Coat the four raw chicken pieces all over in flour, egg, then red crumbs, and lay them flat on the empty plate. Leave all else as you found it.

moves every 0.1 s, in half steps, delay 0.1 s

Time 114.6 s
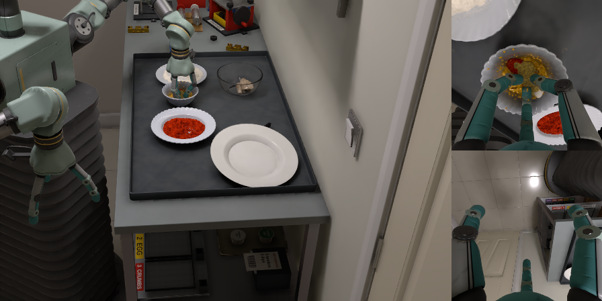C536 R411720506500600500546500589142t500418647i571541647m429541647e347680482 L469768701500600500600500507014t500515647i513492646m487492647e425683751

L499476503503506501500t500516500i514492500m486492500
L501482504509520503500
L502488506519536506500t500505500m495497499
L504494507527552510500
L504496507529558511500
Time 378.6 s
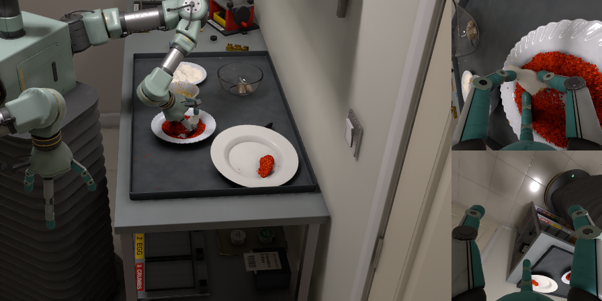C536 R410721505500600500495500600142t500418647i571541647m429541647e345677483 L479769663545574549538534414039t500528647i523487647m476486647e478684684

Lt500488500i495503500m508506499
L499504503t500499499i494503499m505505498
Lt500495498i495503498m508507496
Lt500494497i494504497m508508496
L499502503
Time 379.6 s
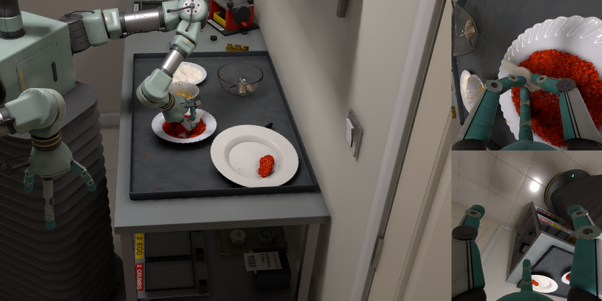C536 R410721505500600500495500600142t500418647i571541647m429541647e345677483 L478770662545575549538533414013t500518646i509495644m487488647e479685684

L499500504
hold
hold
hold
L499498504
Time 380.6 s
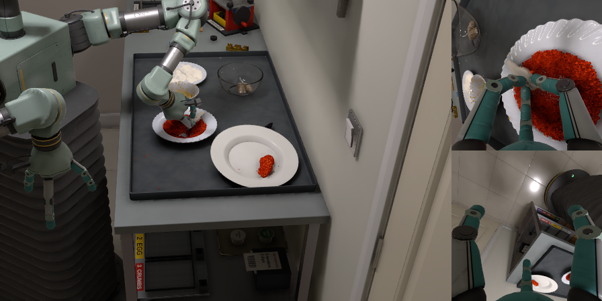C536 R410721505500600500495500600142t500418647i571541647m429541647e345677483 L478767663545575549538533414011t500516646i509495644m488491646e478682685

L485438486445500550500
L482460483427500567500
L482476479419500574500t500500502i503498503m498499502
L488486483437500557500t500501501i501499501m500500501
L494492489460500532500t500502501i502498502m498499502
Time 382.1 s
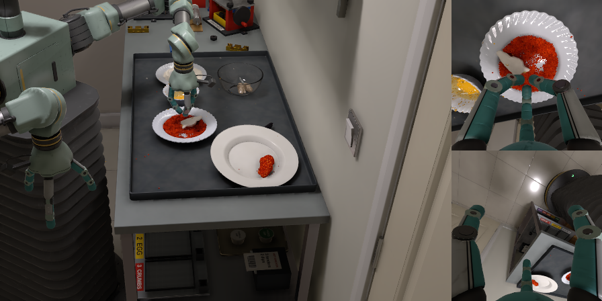C536 R410721505500600500495500600142t500418647i571541647m429541647e345677483 L474757657501600501529501404009t500513647i511493647m489494647e460686725

hold
hold
hold
hold
hold
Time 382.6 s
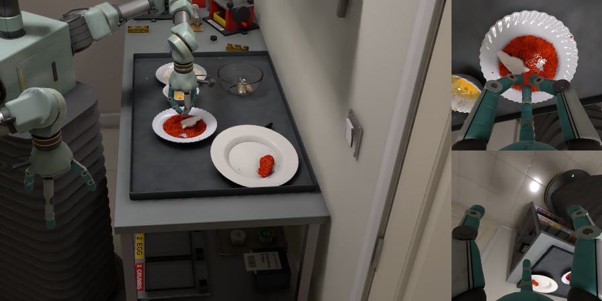C536 R410721505500600500495500600142t500418647i571541647m429541647e345677483 L474757657501600501529501404009t500513647i511493647m489494647e460686725

hold
hold
hold
hold
hold
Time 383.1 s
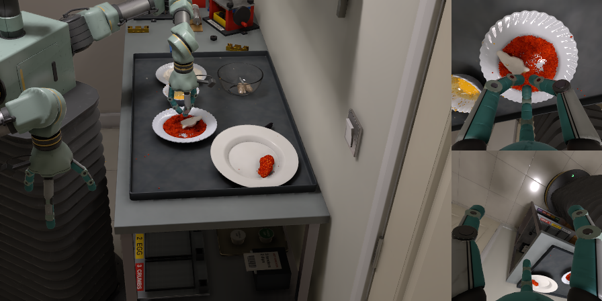C536 R410721505500600500495500600142t500418647i571541647m429541647e345677483 L474757657501600501529501404009t500513647i511493647m489494647e460686725

hold
hold
hold
hold
hold
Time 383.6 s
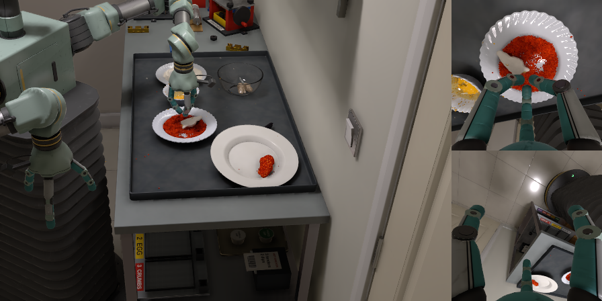C536 R410721505500600500495500600142t500418647i571541647m429541647e345677483 L474757657501600501529501404009t500513647i511493647m489494647e460686725

hold
hold
hold
hold
hold
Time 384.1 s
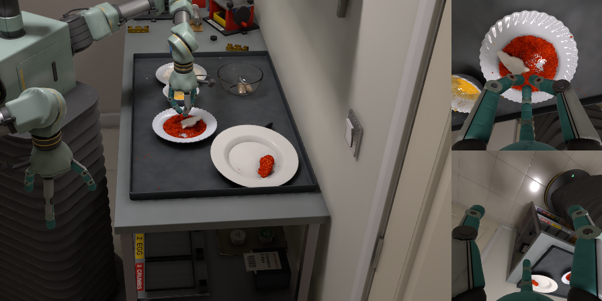C536 R410721505500600500495500600142t500418647i571541647m429541647e345677483 L474757657501600501529501404009t500513647i511493647m489494647e460686725

hold
hold
hold
hold
hold
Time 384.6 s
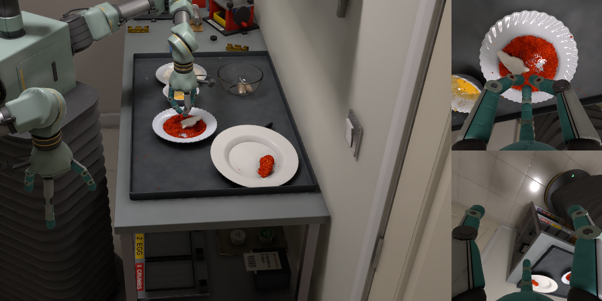C536 R410721505500600500495500600142t500418647i571541647m429541647e345677483 L474757657501600501529501404009t500513647i511493647m489494647e460686725

hold
hold
hold
hold
hold
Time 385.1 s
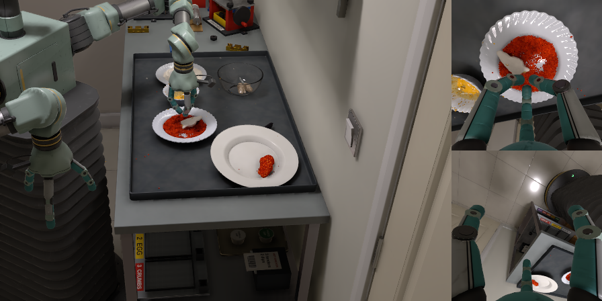C536 R410721505500600500495500600142t500418647i571541647m429541647e345677483 L474757657501600501529501404009t500513647i511493647m489494647e460686725

hold
hold
L501498504497488505500t500503500i503499500m498499500
L508500510496474514500t500512500i510495500m490494500
L515502520492450526500t500519500i516491500m484491500
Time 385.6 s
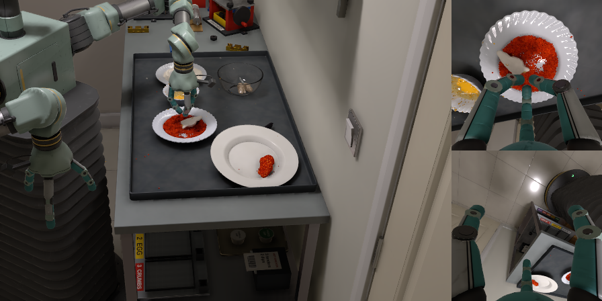C536 R410721505500600500495500600142t500418647i571541647m429541647e345677483 L474757657500600501530501405010t500513647i511493647m488493647e460686725

L522504528487428538500
L527506535484412546500
L530506539482404548500
L530506539482402548500
L527506537484406547500
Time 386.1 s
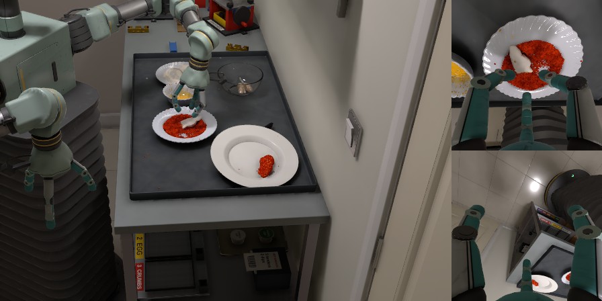C536 R410721505500600500495500600142t500418647i571541647m429541647e345677483 L478758662478597487570507429047t500532647i527485647m473485647e456691730

L521506531488422540500
L514504523491442530500
L509500514495466516500
L504498505
hold
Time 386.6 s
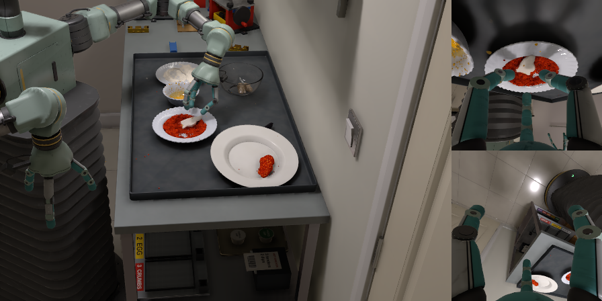C536 R410720505500600500495500600142t500418647i571541647m429541647e345677483 L482759667466587465592524470047t500532647i527484647m473484647e451695735

L497498499500498500500
hold
hold
hold
hold
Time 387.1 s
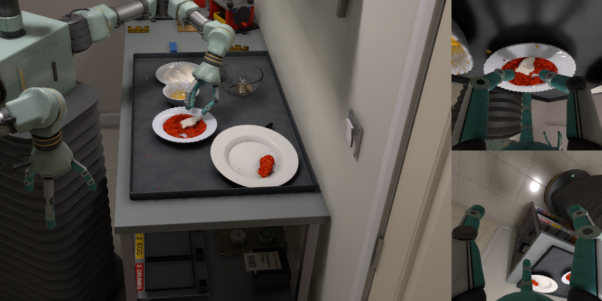C536 R410721505500600500495500600142t500418647i571541647m429541647e345677483 L482759667466587463593525473047t500532647i527484647m473484647e451695736

hold
hold
hold
hold
hold
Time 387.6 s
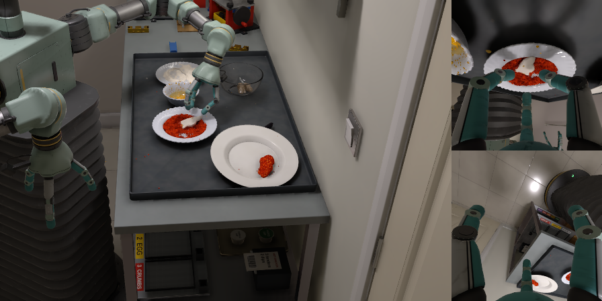C536 R410721505500600500495500600142t500418647i571541647m429541647e345677483 L482759667466587463593525473047t500532647i527484647m473484647e451695736

hold
L492502496508502491500t500501500i501499500m499499500
L486508490518504484500
L477520482532506470500
L471528476540508461500e520482478
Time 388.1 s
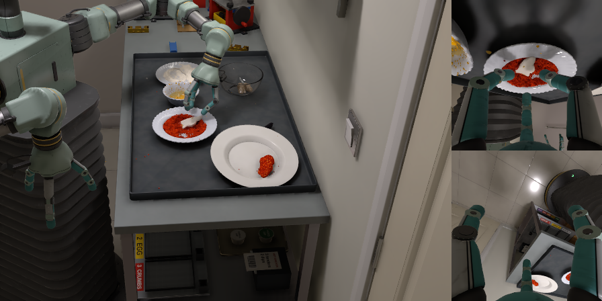C536 R410721505500600500495500600142t500418647i571541647m429541647e345677483 L482760667469589467593523473049t500533647i528484647m472484647e451695736

L473532477537508465500e527486474
L482530483525506473500
L491526492
L495520497t500496500i496503500m504503500
L496514501t500495500i495503500m505503500
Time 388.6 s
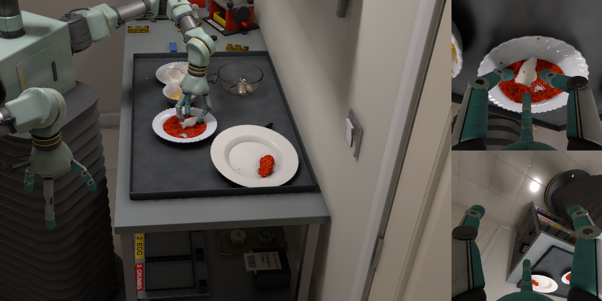C536 R410721505500600500495500600142t500418647i571541647m429541647e345677483 L478766663487598488595509472050t500533647i528483647m472483647e454693732

L496510499t500495500i495503500m505503500
L496508499t500495500i495503500m505503500
L495506497t500495500i496502500m504502500
L493506498497500503500t500498500i497502499m504502499
L493504498494500506500t500497499i496502498m504502498
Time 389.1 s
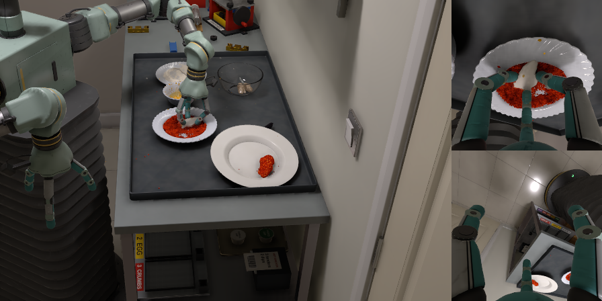C536 R410721505500600500495500600142t500418647i571541647m429541647e345677483 L478769663488599488596508472034t500526647i522487647m478488647e455694732

R498498501 L493504498489504512500
L491502497483508518500i497502499m503502499
L490502495479510524500
L488502496473512528500
L487502494474512530500
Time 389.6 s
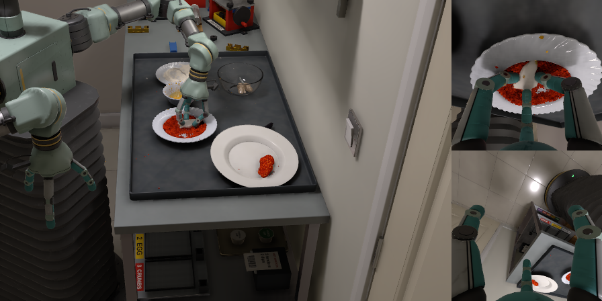C536 R410721505500600500495500600142t500418647i571541647m429541647e345677483 L476770663478596481593515468030t500524646i519488646m481489646e454695732

L487500492474512530500
L487498492477510527500t500501500i501500500m499499500
L487496492480508523500t500505501i505497501m494496501
L489490493485504518500t500507501i508496501m492495501
L492484494489502512500t500507500i508496500m493496500
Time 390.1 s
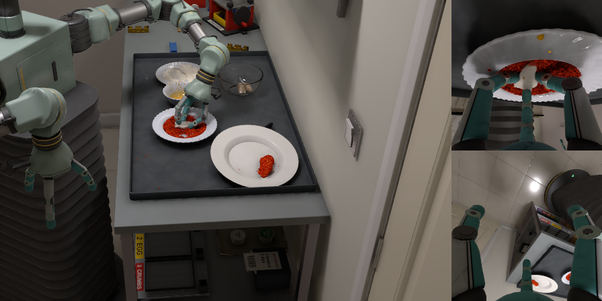C536 R410721505500600500495500600142t500418647i571541647m429541647e345677483 L474770661458585468587526457032t500526646i520488646m480488646e455697731

L495484497t500505500i507497500
L496488499497500503500t500502500i505497500
Li504498500m499499500
hold
Li502499501
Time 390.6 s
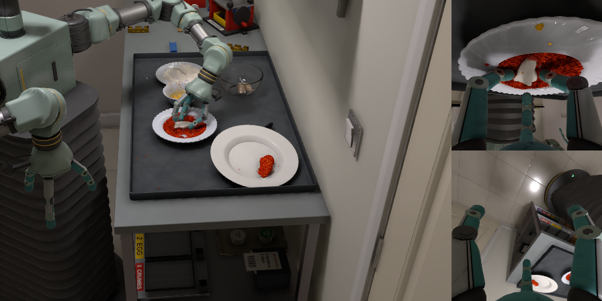C536 R410721505500600500495500600142t500418647i571541647m429541647e345677483 L473768660453581465585529455048t500533647i529484646m473484646e456697731

hold
Li501499501
hold
hold
Li500501500
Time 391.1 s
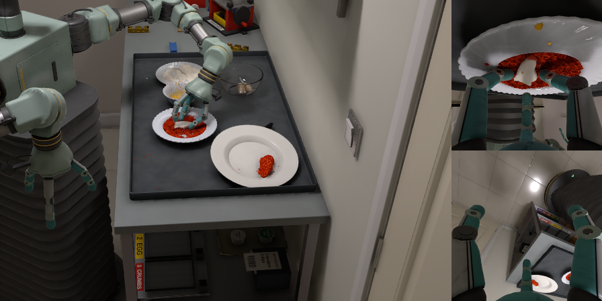C536 R410721505500600500495500600142t500418647i571541647m429541647e345677483 L473768660453581465585529455049t500533647i529483647m473484646e456697731

hold
hold
Li499500500
hold
hold
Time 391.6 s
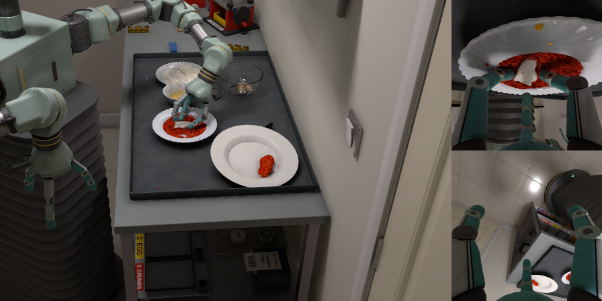C536 R410721505500600500495500600142t500418647i571541647m429541647e345677483 L473768660453581465585529455048t500533647i529484647m473484646e456697731

hold
L494504496510524486500m499500500
L489508491520542470500
Re504502501 L486510490526542458500e526476470
L489506491525526456500t500495500i496503500m503502500
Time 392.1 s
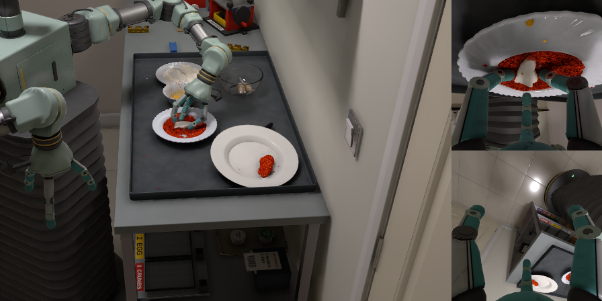C536 R410721505500600500495500600142t500418647i571541647m429541647e345677483 L472769660455585472582526448048t500533647i527484647m472484646e457697729

L492502496516512467500t500488500i489507500m510506500
L497500499507504483500t500488500
L501500502500500500500t500487500i489507500m510506500
L505500503495500510500t500488499m511506500
L506500500492500520500t500498499m505503500
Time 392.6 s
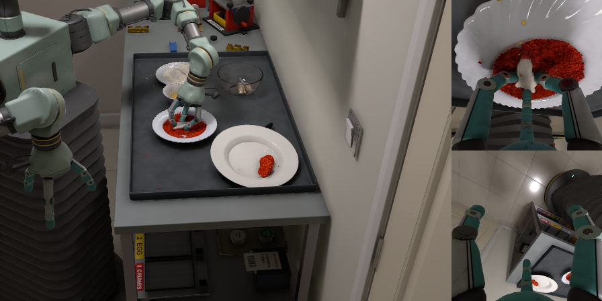C536 R410721505500600500495500600142t500418647i571541647m429541647e345677483 L472770659470595486579516441029t500522648i520488648m480489647e459694728

L508500499489500525500i498503498m507504499
L508500499486500528500t500494498i493506497m506503497
L509500501485500530500t500490497i491507495m508504496
L507500502483500531500i491507496
L508500504484500528500
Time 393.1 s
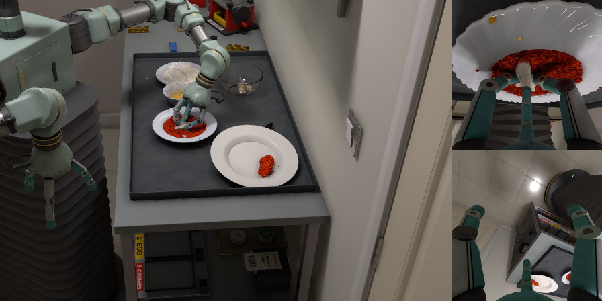C536 R410721505500600500495500600142t500418647i571541647m429541647e345677483 L473770659456587480576525440020t500518647i516488648m486492647e460695725

L505500503487500523500t500494498m504503498
L505500503491500518500i494507497
hold
hold
L498500501
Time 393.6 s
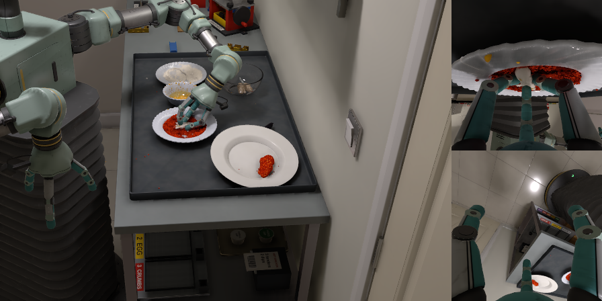C536 R410721505500600500495500600142t500418647i571541647m429541647e345677483 L474771659442577473571532438017t500517647i514488647m488493646e463697722

hold
hold
hold
hold
L499494504506490492500
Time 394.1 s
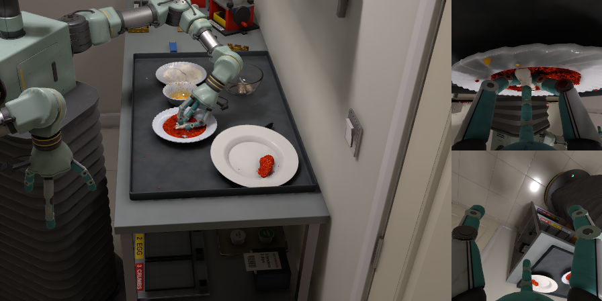C536 R410721505500600500495500600142t500418647i571541647m429541647e345677483 L474771659442577473571532437016t500517647i514488647m488493646e463698722

L501486510513480481500
L501474516526464464500
L503464520538452449500
L503464514552444436500
L502468506563444430500
